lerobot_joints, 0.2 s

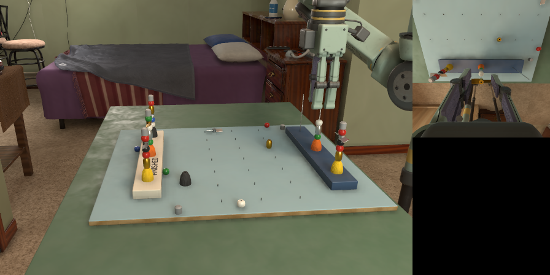R joints 67 111 -52 133 -48 100 -103, 480 46 147, 0 0 -100, 1 -100 0, 41. Torso joints 600. Base. Camera 774 783 355, -7 -93 -37, -100 8 0
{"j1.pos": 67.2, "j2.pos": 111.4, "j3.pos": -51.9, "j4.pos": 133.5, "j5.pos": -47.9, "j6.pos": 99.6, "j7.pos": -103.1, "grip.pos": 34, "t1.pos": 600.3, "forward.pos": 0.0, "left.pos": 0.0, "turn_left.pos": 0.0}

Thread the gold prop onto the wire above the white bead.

{"j1.pos": 67.7, "j2.pos": 111.7, "j3.pos": -52.3, "j4.pos": 134.0, "j5.pos": -48.0, "j6.pos": 98.7, "j7.pos": -103.3, "grip.pos": 32, "t1.pos": 598.5, "forward.pos": -0.1, "left.pos": 0.0, "turn_left.pos": 0.0}
